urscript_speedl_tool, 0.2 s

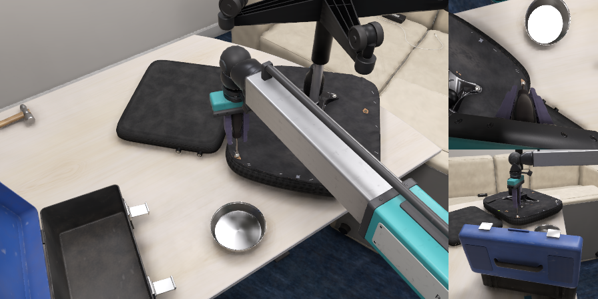R 4 919 827, 0 100 0, -98 0 -22, 32. Camera 1070, -3 76 65, 100 3 0

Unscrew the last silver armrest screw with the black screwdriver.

speedl(in_tool([0.001, 0.000, -0.009, 0.00, 0.00, 0.00]), a=5)
rq_move(255)
